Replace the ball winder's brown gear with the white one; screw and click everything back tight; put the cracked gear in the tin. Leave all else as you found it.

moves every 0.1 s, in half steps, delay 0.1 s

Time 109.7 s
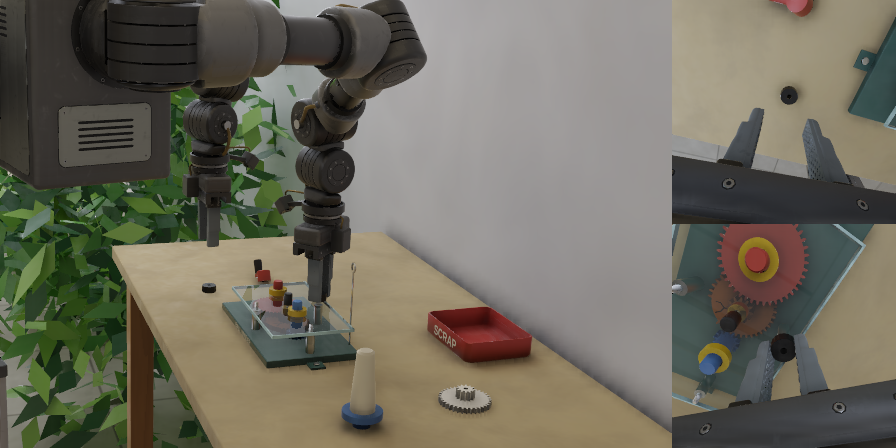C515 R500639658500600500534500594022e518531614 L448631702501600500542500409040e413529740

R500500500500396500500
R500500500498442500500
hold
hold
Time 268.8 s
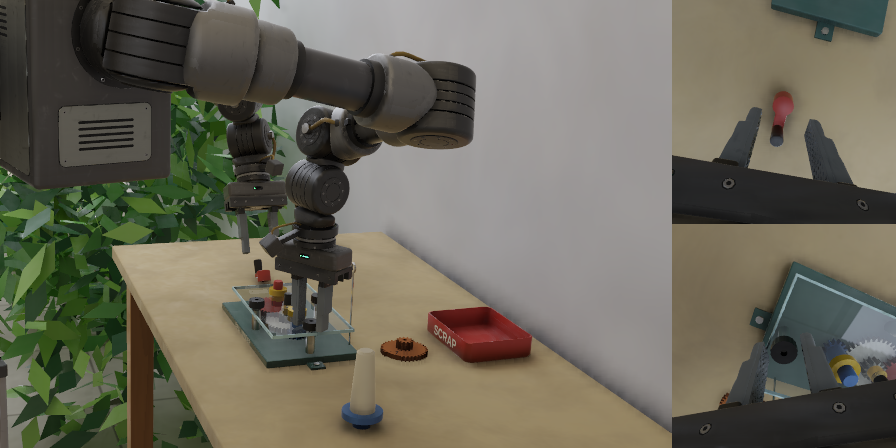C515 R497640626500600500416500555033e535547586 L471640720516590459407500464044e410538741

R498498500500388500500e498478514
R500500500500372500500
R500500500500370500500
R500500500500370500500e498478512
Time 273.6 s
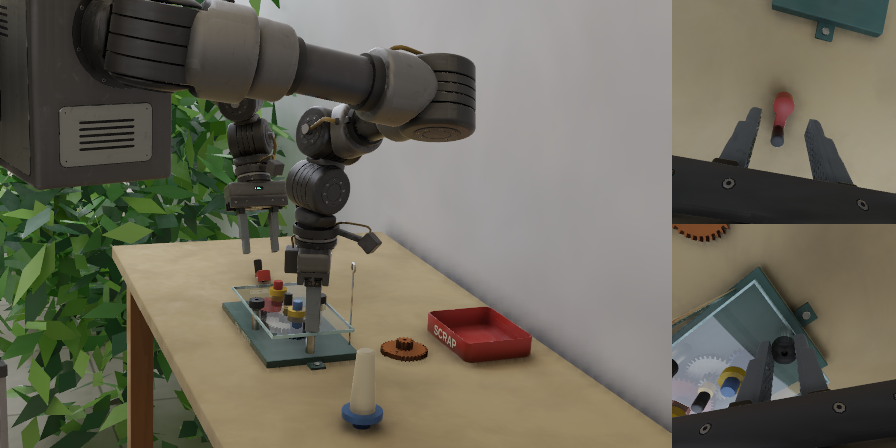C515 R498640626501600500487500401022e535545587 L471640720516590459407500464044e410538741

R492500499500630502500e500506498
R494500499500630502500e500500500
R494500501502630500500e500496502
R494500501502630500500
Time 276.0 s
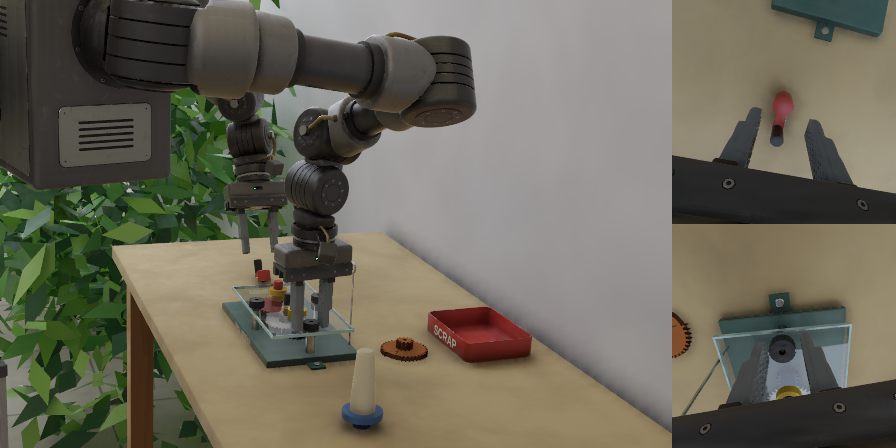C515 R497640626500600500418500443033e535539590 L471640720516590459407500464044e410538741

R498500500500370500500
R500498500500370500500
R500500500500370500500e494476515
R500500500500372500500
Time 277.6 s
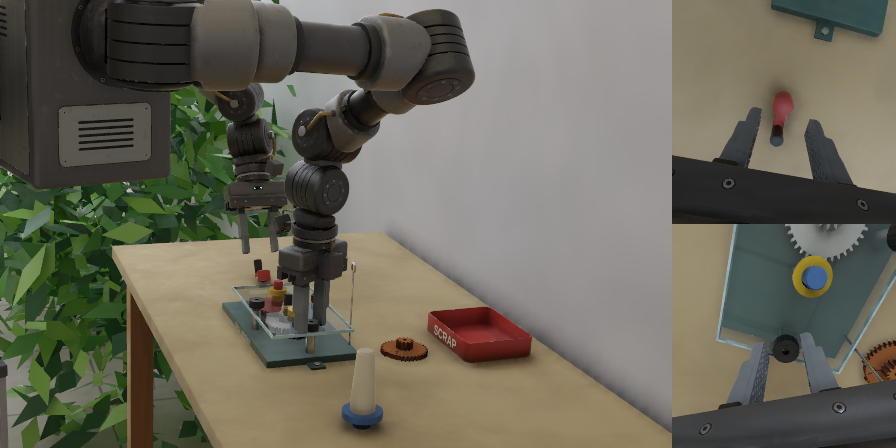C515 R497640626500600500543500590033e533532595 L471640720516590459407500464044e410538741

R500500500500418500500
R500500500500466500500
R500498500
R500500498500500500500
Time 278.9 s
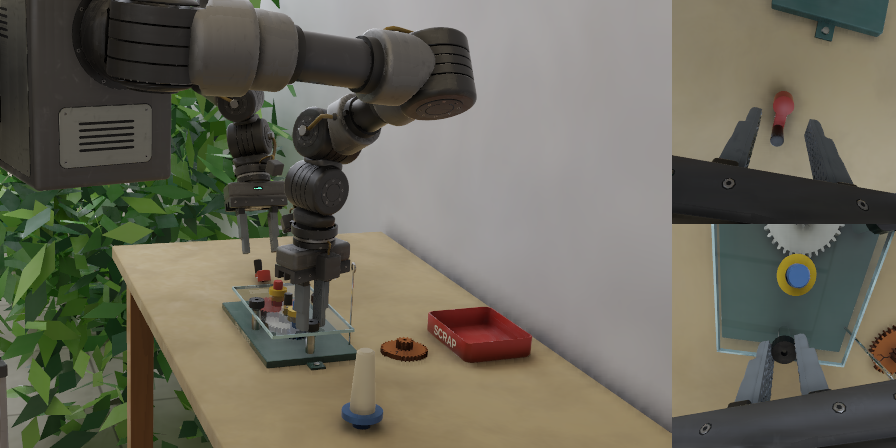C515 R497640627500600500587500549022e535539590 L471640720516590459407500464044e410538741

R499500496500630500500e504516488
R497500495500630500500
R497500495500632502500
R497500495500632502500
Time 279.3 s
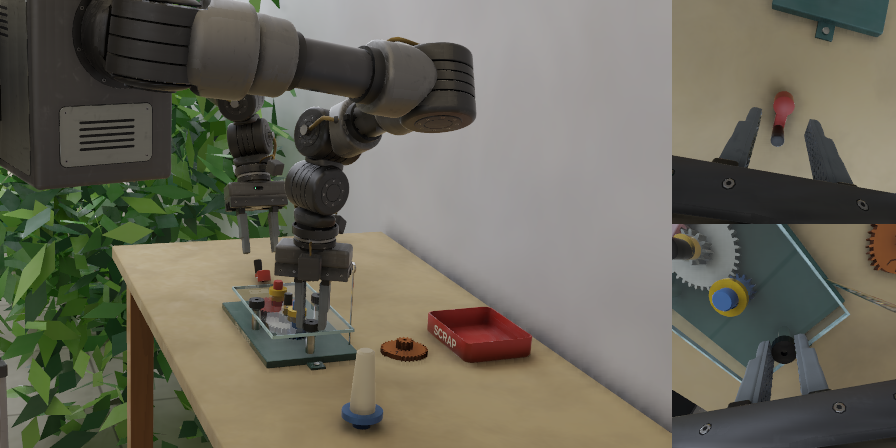C515 R498640627501600500593500464022e535543588 L471640720516590459407500464044e410538741

R495500495500632502500
R495500495500634502500e498502502
R498500500500632500500
R502500500500634500500e503500496
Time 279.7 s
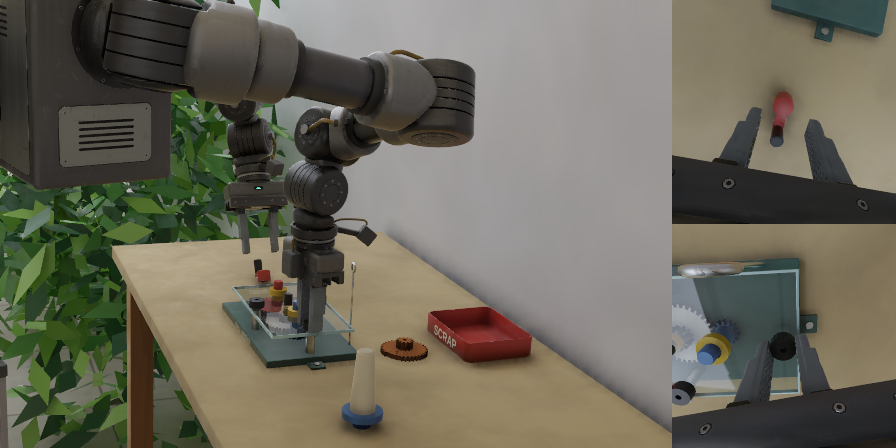C515 R497640626500600500542500409023e535546587 L471640720516590459407500464044e410538741

R504500499500632500500e500494502
R505500497500636500500e499492504
R501500496500626500500
R499500496500584500500
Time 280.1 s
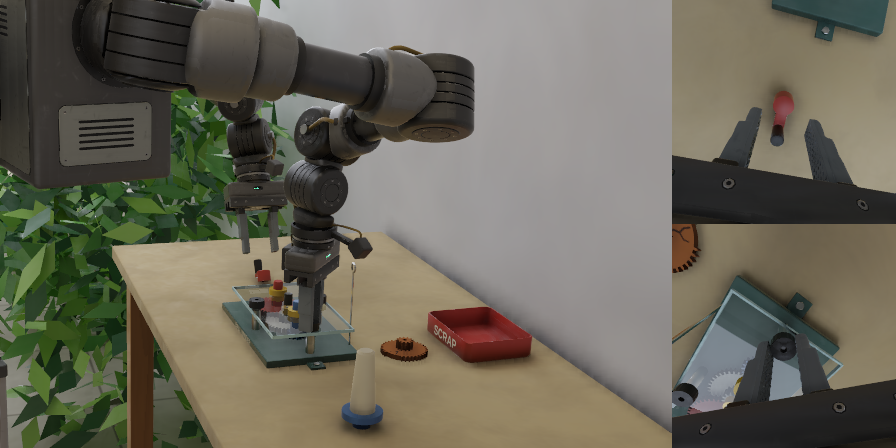C515 R497640627500600500455500410024e535545587 L471640720516590459407500464044e410538740

hold
R499500496498510502500
hold
hold
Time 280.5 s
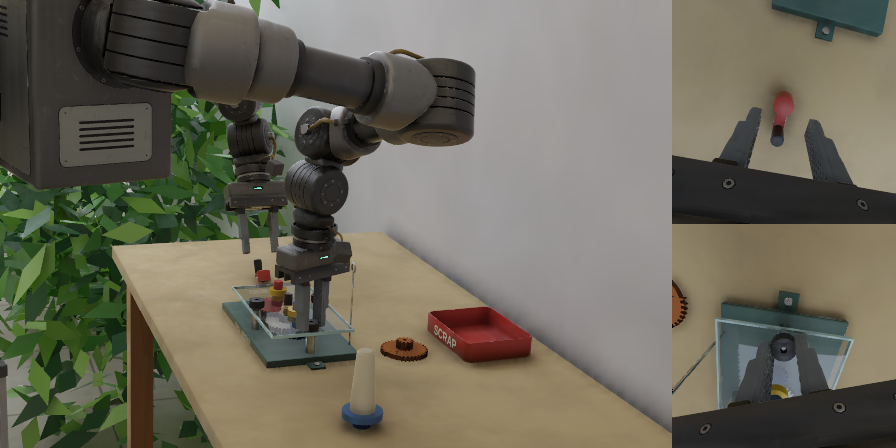C515 R497640627500600500427500432023e535546587 L471640720516590459407500464044e410538741

hold
R499500496500552500500e499492504
R499500496500600500500e499492504
R499500496500630500500
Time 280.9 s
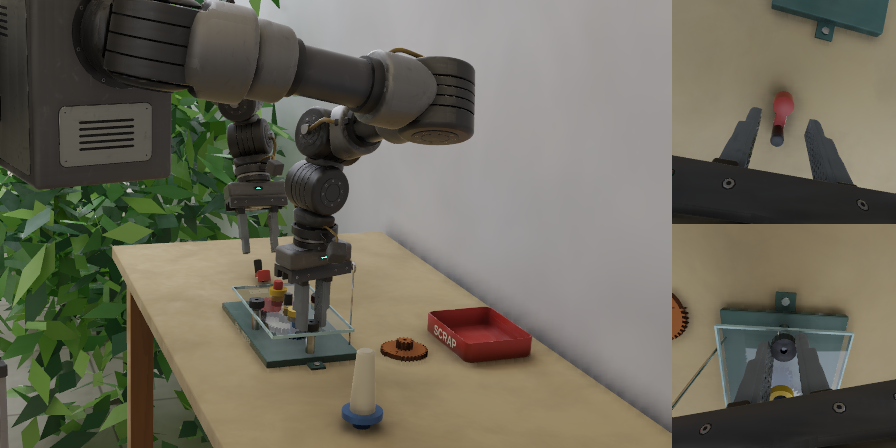C515 R497640626501600500410501457024e535545587 L471640720516590459407500464044e410538741

R496500497500626502500e500504498
R496500497500582502500
R496500499500538502500
hold
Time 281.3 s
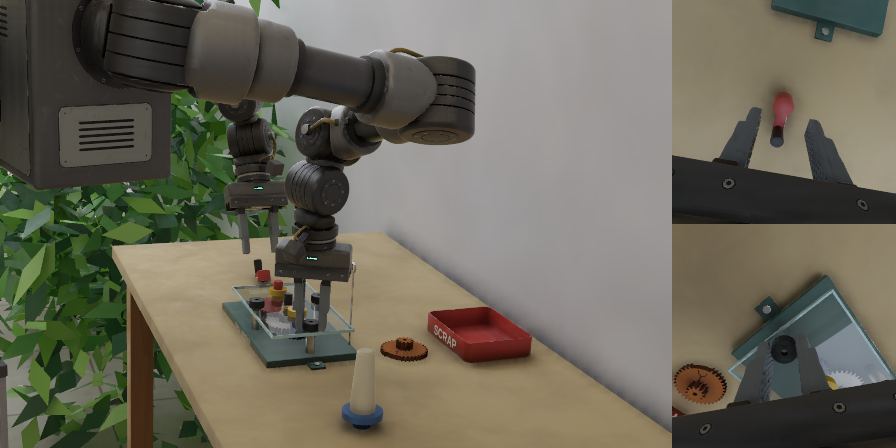C515 R497640626500600500401500514023e535546587 L471640720516590459407500464044e410538741

R498500500500504500500
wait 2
R498500500500502500517 L503514492
L506528485
L509542479
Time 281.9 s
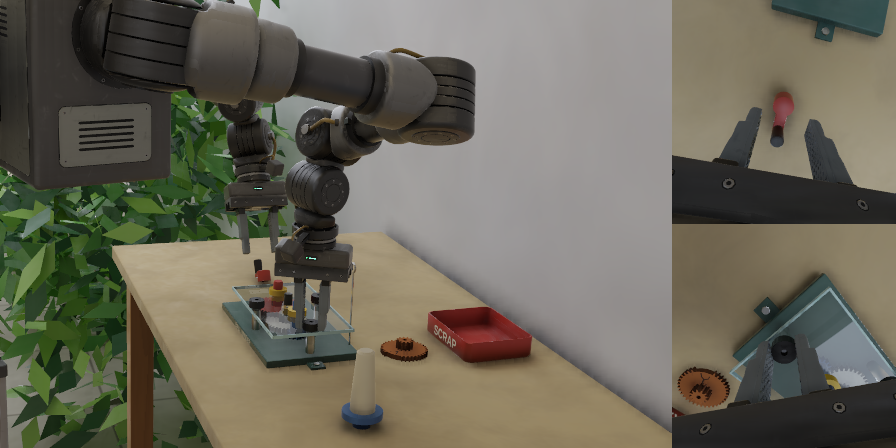C515 R497640626500600500401500515023e535546587 L471641720516590459407500464044e410538740

L509546477500498500500
L507542481
L506530485500500500460
L505516493500500500460
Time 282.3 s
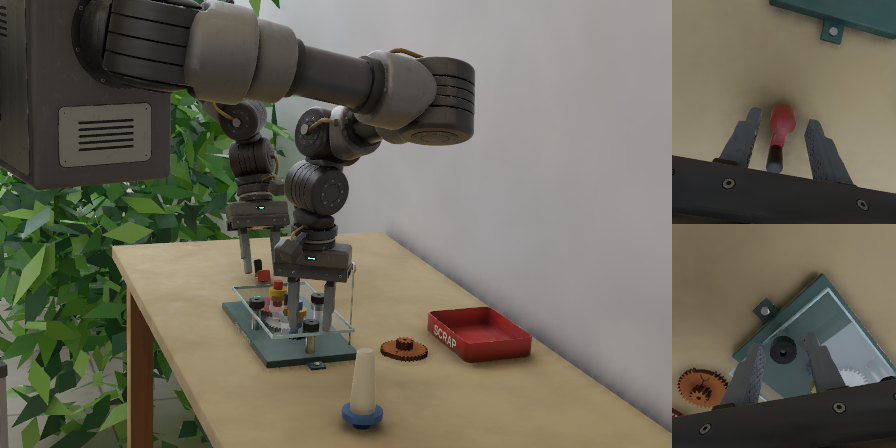C515 R497640626500600500401500515040e535546587 L472649716516590459407500463044e413545738

L501506496500500500460
L500500500500500500473
R498496500
R500480500
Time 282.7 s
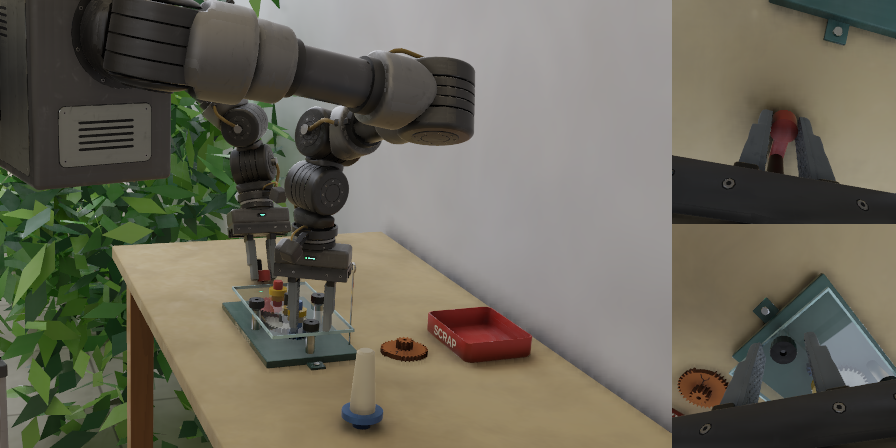C515 R497640626500600500401500515040e535546587 L473651715516590459407500464024e415546737

R501464496500494500514
R506456485500470500500
R510460469500442500500e517458478
R519468454500412500500e521460465
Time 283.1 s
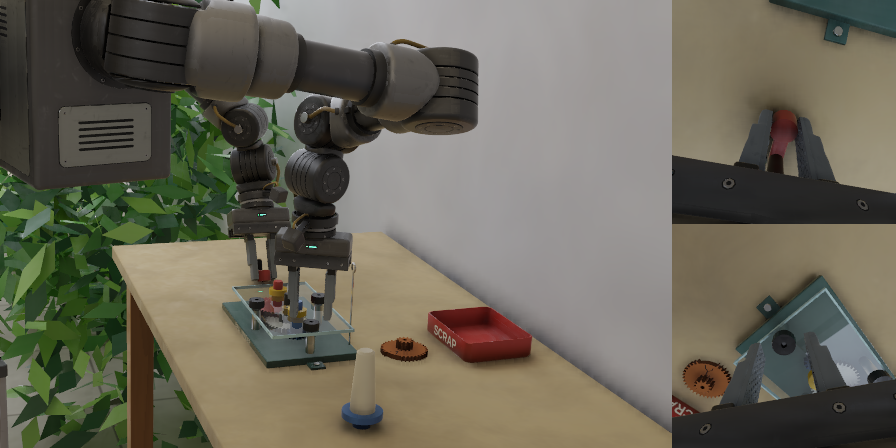C515 R498634624500600500400500503053e537539585 L473651715516590459407500464024e415546737

R520476444500392500500e525464453
R523480439500384500500e524468447
R523480437500380500500
R523480437498380500500
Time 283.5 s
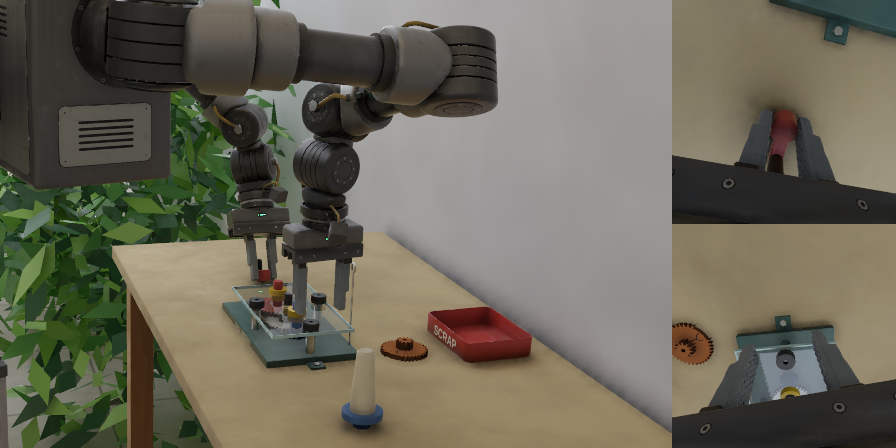C515 R502629613500600500423500436054e542533574 L473651715516590459407500464024e415546737

R521480438498380500500
R521480438500380500500
R523480439500380500500e516474432
R523482439500380500500e512474431 Le500502500
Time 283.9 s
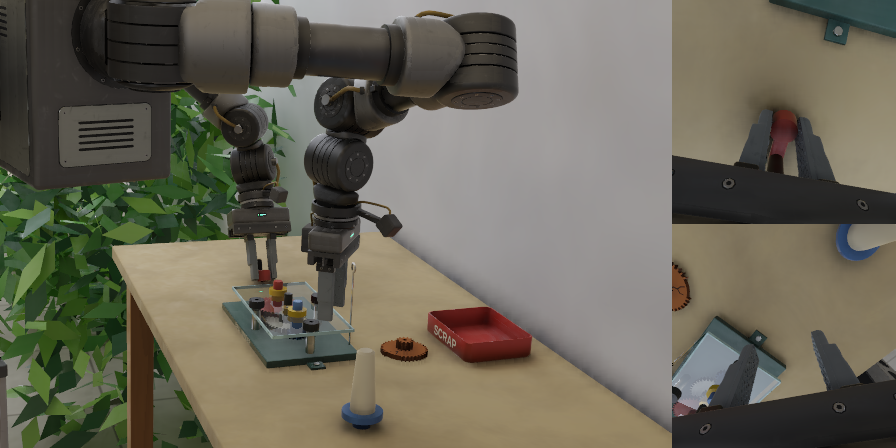C515 R506625601500600500494500400054e545528561 L473651715516590459407500464024e415546737

R523480439498380500500
R521480438498380500500
R521480438500380500500
R523480439500378500500
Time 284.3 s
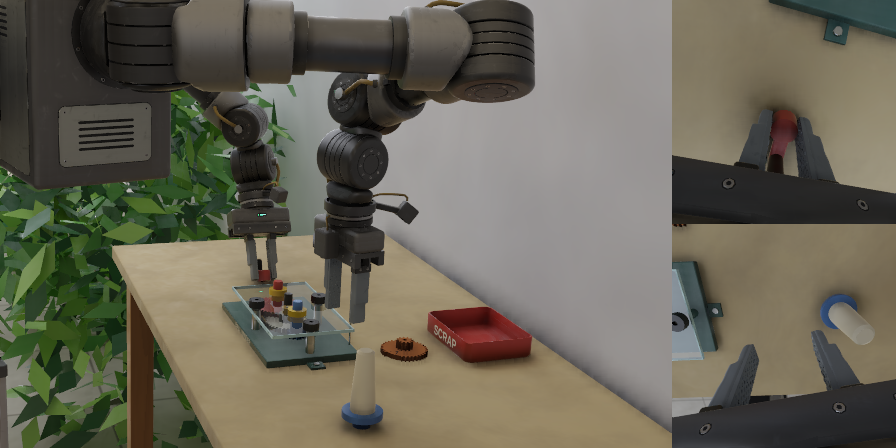C515 R510621590500600500561500421054e546525551 L473651715516590459407500464024e414546737

R523482439500382500500e495486419
R522484441500386500500e493484420 Le502494500
R520486444500392500500
R514500458500414500500
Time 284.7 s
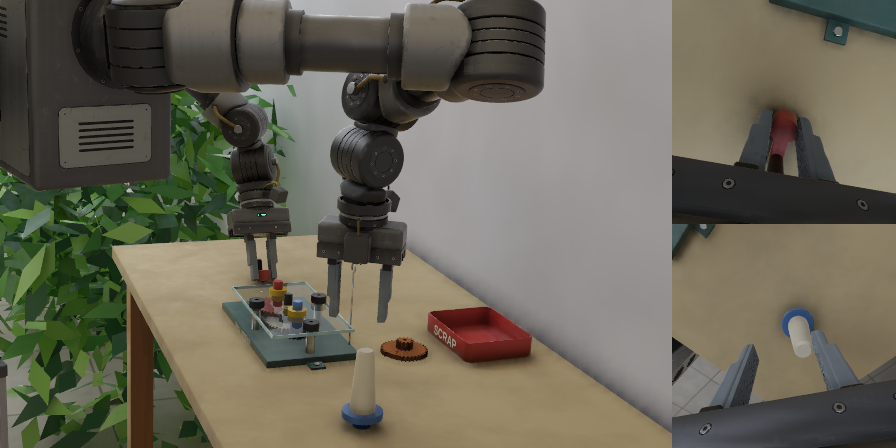C515 R514618578500600500600500490054e546523534 L473651715516590459407500463024e415546737

R510516469498438500500
R506528485498466500500
R503530494
R500520500
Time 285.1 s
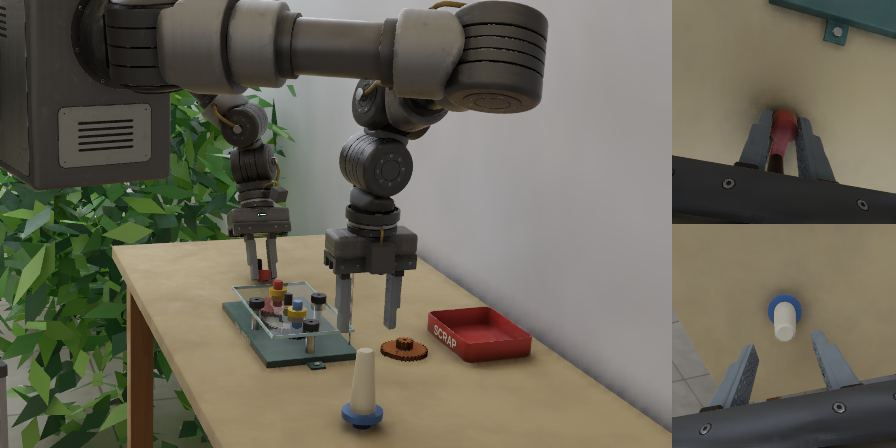C515 R517621571500600500593500536054e544526525 L473651715516590459407500464024e415546737

hold
hold
R500500500
hold
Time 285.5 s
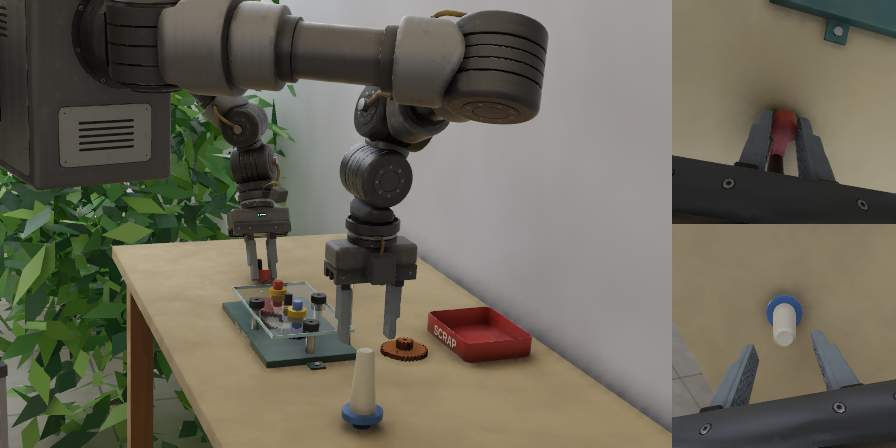C515 R517622571500600500593500536054e544527525 L473651715516590459407500464024e415546737

L501490496
L502474488502500500500
L506456469508500503500
L511444439515500506500
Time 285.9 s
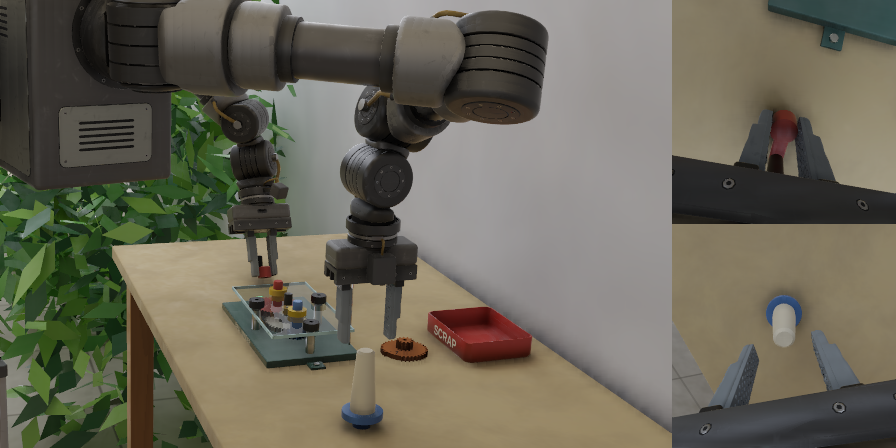C515 R517622572500600500593500536054e544527525 L474647712515591461407500463024e414542738

L516440411523500509500
L521438394527500510500
L522438388527502512500
L522438386527502512500
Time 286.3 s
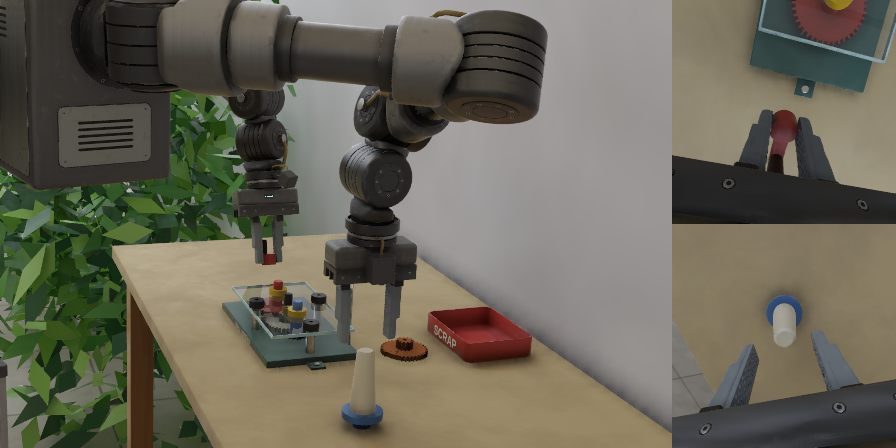C515 R517622572500600500593500536054e544527525 L477635693509597477407500464024e425533734

L519442390529500512500e612444421
L519444394529500512500
L517456407525500510500
L514476425517500506500
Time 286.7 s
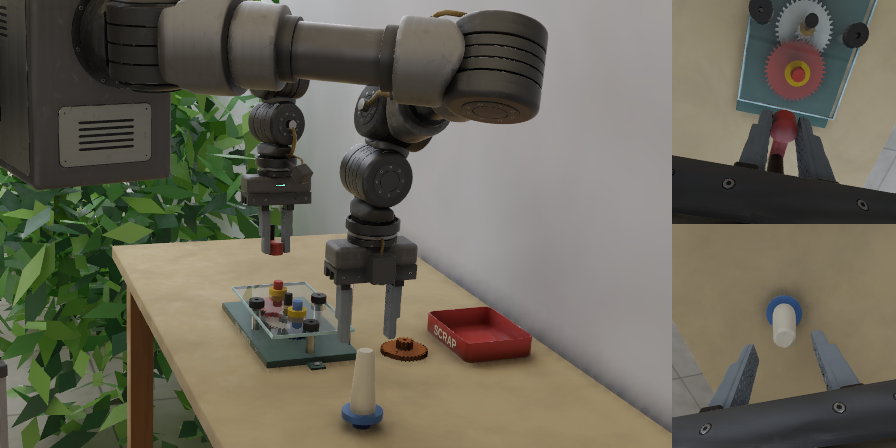C515 R517622572500600500593500536054e544527525 L481625674503600493407500464024e442525721

L509498451511500506500
L503518480
L499522496
L498514502
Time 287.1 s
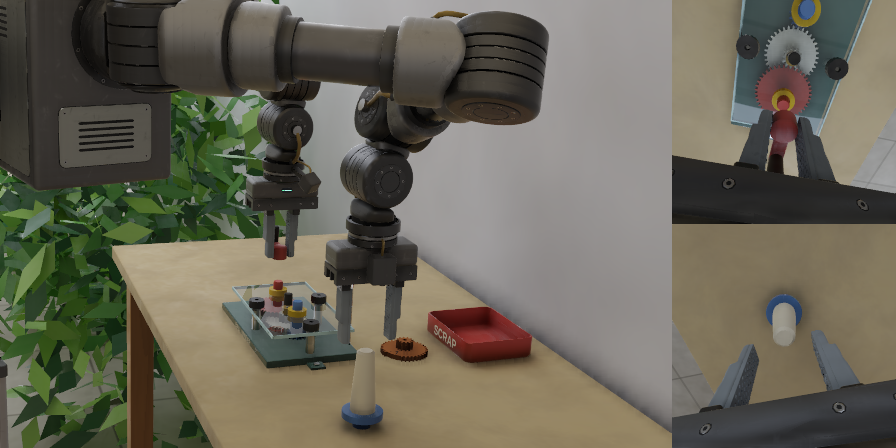C515 R517622571500600500593500536054e544527525 L482626666499600500407499464024e453524709

L500504500
hold
hold
L502512500500500498500
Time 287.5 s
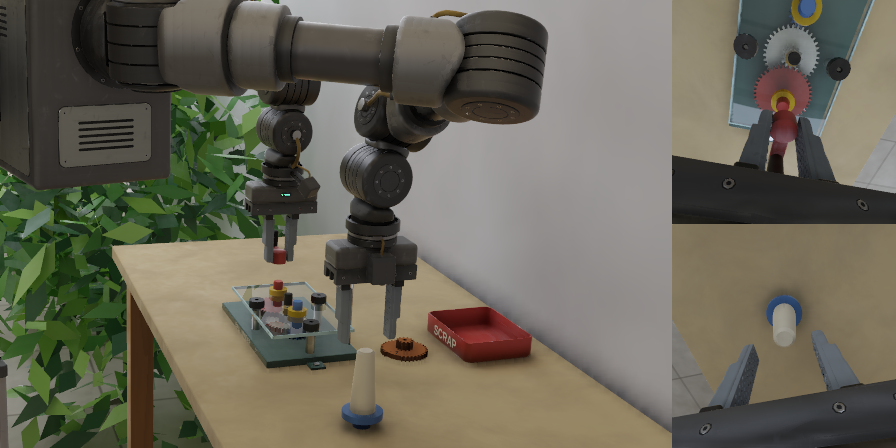C515 R517622571500600500593500536054e544527525 L482626666500600500407500464024e453525709

L502526500
L502534500
L500532500
L500524500
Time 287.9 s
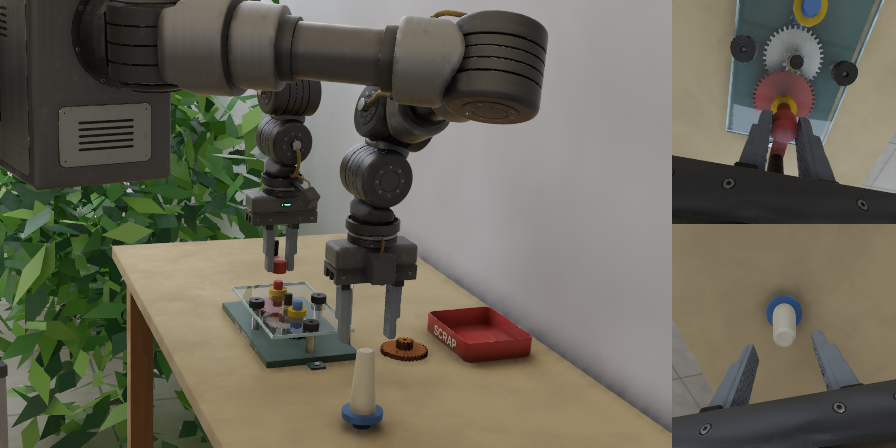C515 R517622572500600500593500536054e544527525 L483632666500600500407500464024e454529708

L498518500
L500516500
L500514500
L500510500
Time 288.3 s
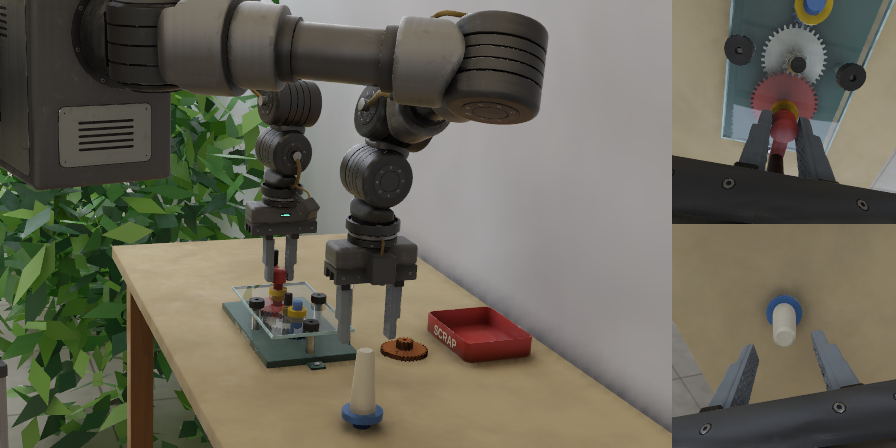C515 R517622572500600500593500536054e544527525 L483636666500600500407500464024e454532707

L500504500
hold
hold
L500510500
L500522500
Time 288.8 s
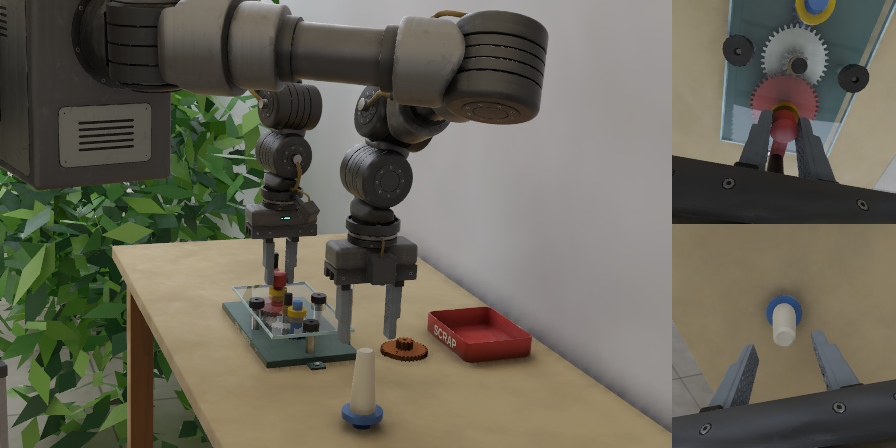C515 R517622572500600500593500536054e544527525 L483636666500600500407500464024e454533707

L500528500
L500530500
L500532500
hold
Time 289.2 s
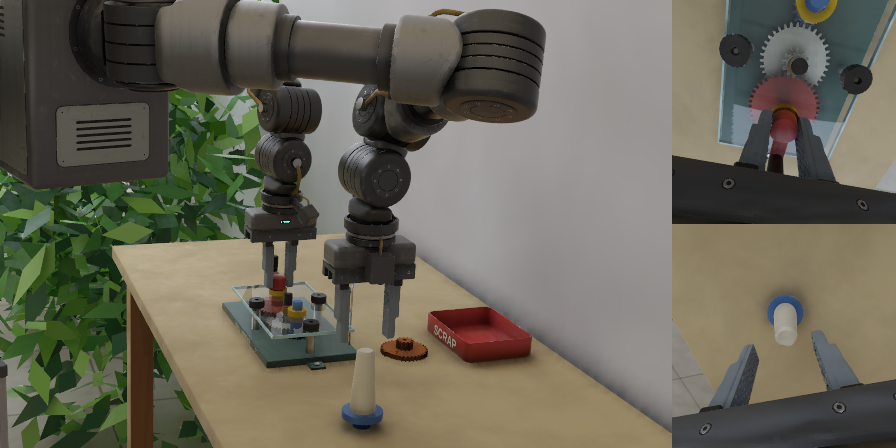C515 R516622571501600500593500536054e544527525 L483638666501600501407501464025e454534707

hold
hold
L500524500
L500520500
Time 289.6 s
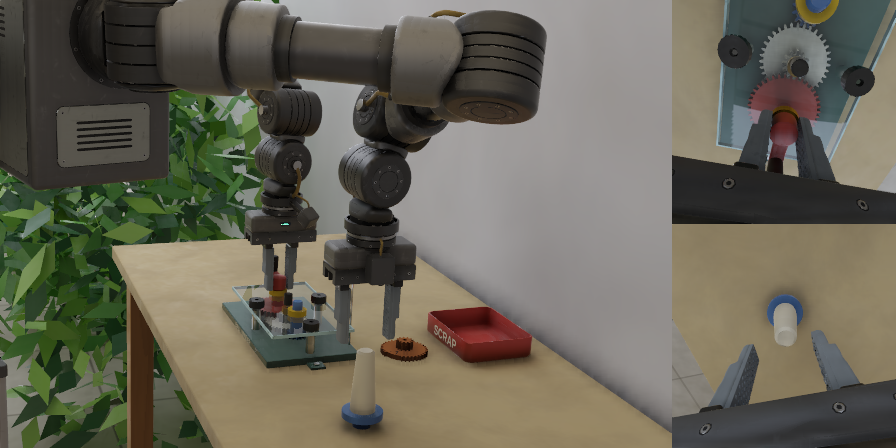C515 R516622571500600500593500536054e544527525 L483639666500600500407501464024e454535707

L500512500
L500504500
L500496500
L500492500
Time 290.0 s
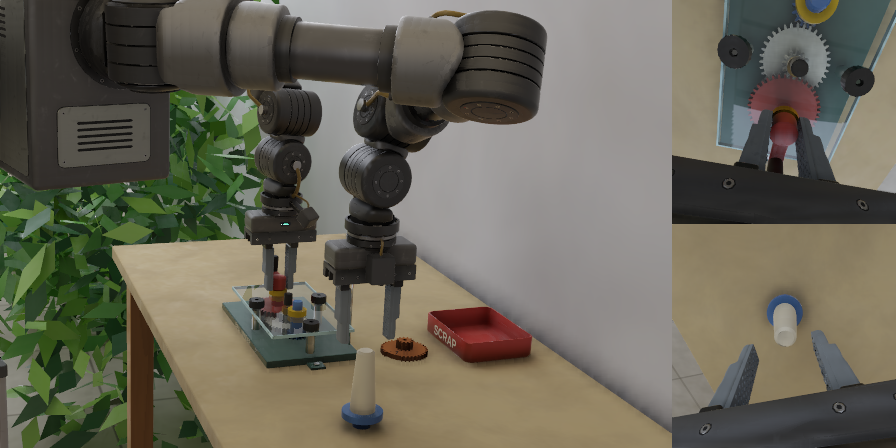C515 R517622571500600500593500536054e544527525 L483639666500600500407500464024e454535707

hold
L500492500
hold
hold
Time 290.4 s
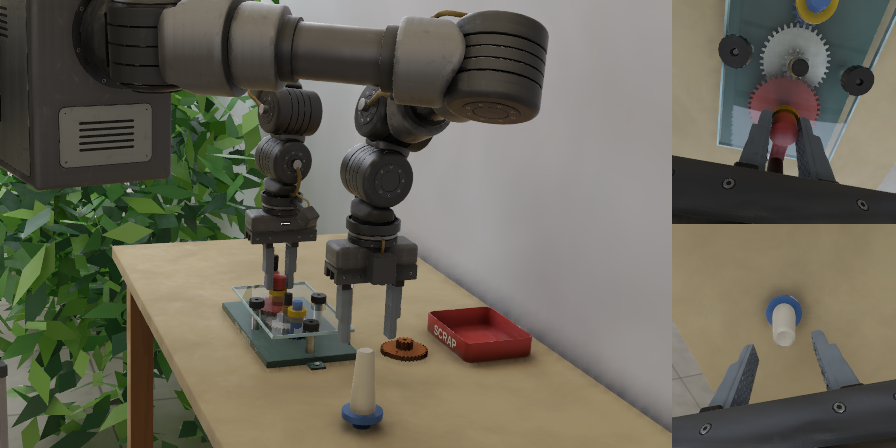C515 R517622572500600500593500536054e544527525 L483638666500600500407500464024e454534707

R498518500 L500492500500500500520
R498536500
R498554500
R500562500
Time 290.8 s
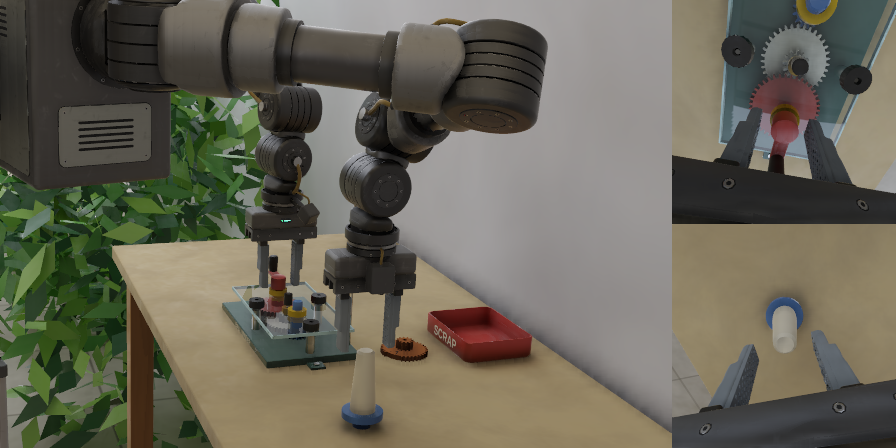C515 R517627572500600500593500536054e544530525 L483637666501600500407500464044e454534708

R500566500e500542500
R500564500e498540502
R500550500502500500500e496530501
R498536500502500500460 L498498500
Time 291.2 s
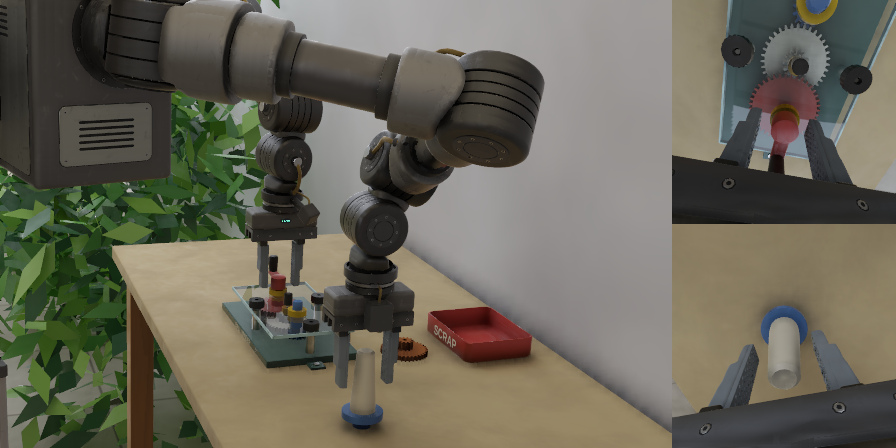C515 R517640572500600500593500536054e544540527 L483637666500600500407500464044e454534708

R498518500500500500460 L498482500
R500506500500500500460 L498464502500498500500
R502500500 L492454513500484500500
L480456527500466500536
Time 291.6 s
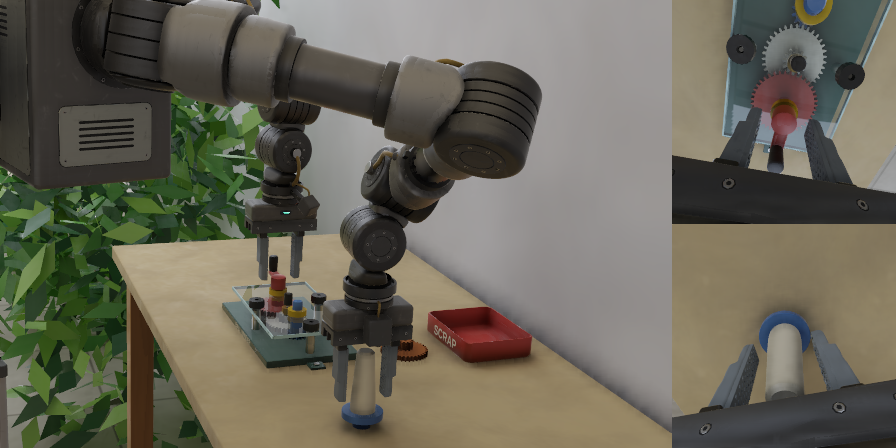C515 R517643572500600500593500536054e543541526 L482632667501600500408500460044e453530709

L463466551500438500500
L450476572500414500500e442486569
R498498502500500500460 L439482586500398502500e427488575
L437482592500390500500
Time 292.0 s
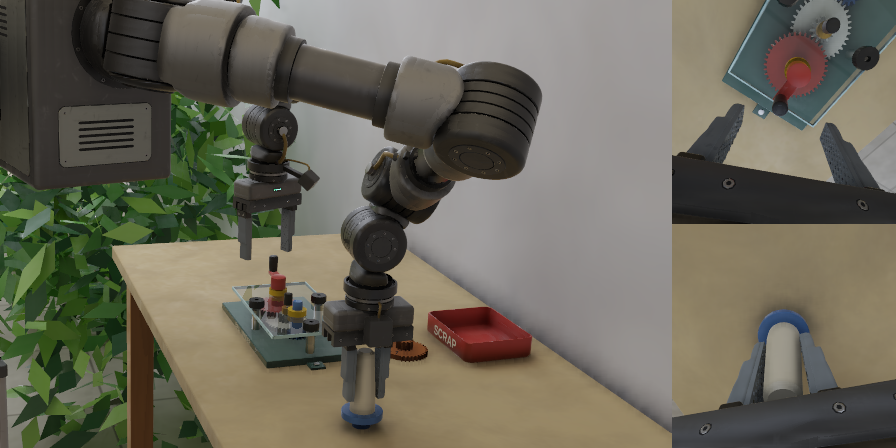C515 R517643572500600500593500536031e543541526 L473626680500600500441500419080e442526722

L437484590500388500500
L435484590500388500500
L440484584500394502500
R500500500 L445486577500404502500
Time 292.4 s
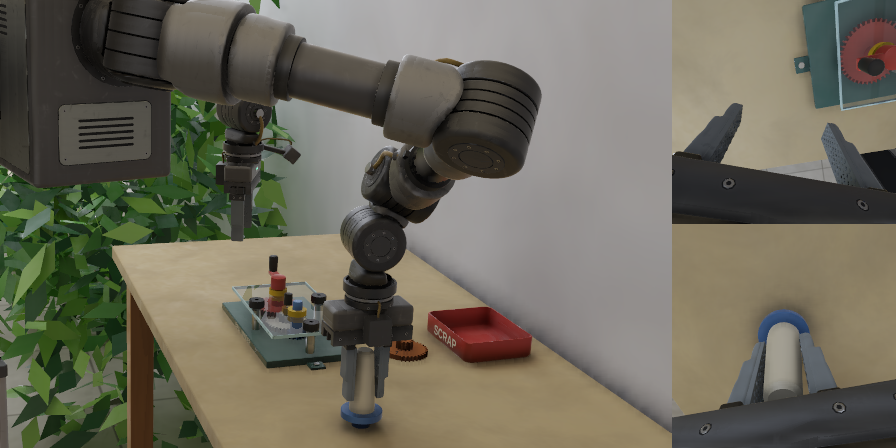C515 R517643572500600500593500536031e543541526 L461623697500600500512500401080e423526735

L459490561500426500500e433490531
L472492541500450500500
L485494518500474500500
hold
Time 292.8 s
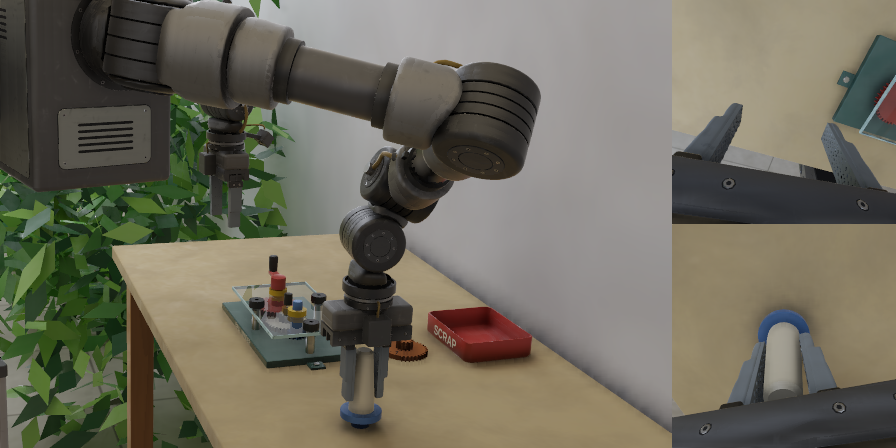C515 R517643572500600500593500536031e543541526 L455621706501600500549499413080e412524740

L500500502
hold
hold
hold
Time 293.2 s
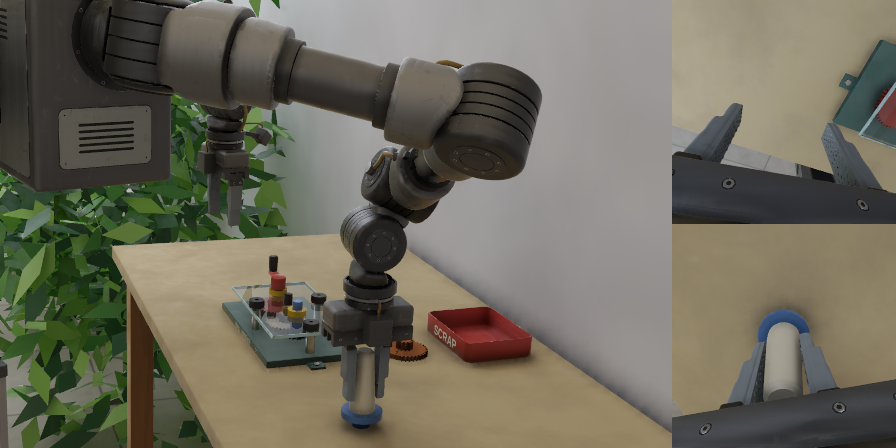C515 R517643572500600500593500536031e543541526 L455621707501600500549500413080e412524740

R497482510
R491466521 L500500498
R481454552
R470452583
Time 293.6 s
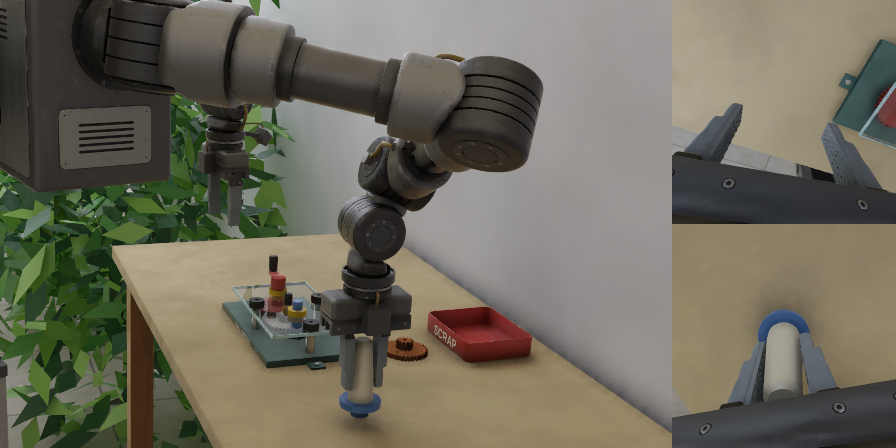C515 R515638576500600501593500536031e545539531 L455621706500600500549500413080e412524740

R460450610
R457452619e499468651
R455454623e489464650
R455454623e478460644
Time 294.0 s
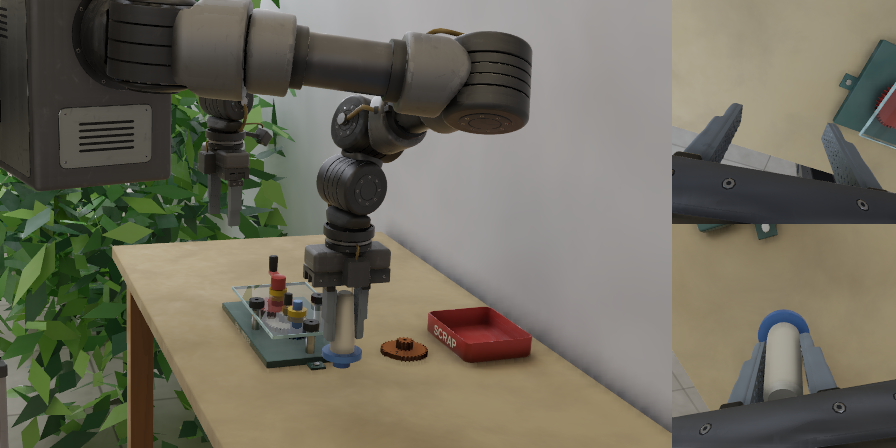C515 R508629595500600500593500536031e546535552 L455621707500600500549500413080e412524740

R455456621
R455454621
R455456619e449446622
R458462613e446444610
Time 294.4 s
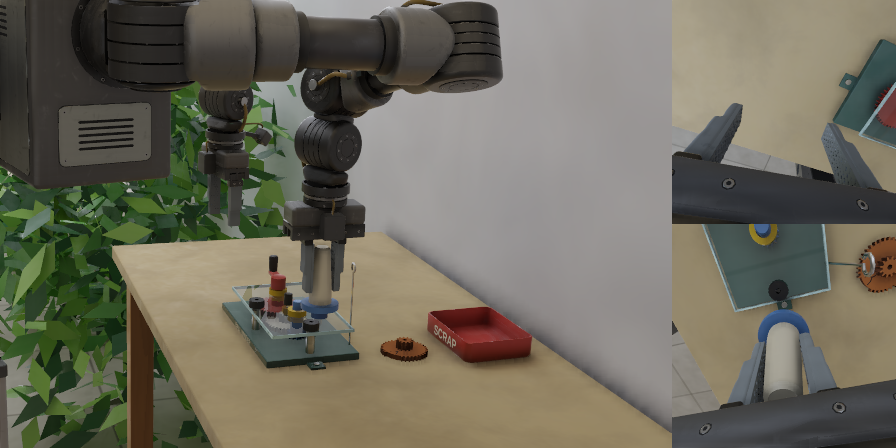C515 R499621619500600500593500536031e541527579 L455621706500600500549500413080e412524740

R467478594
R474494569
R487512537
R496524514
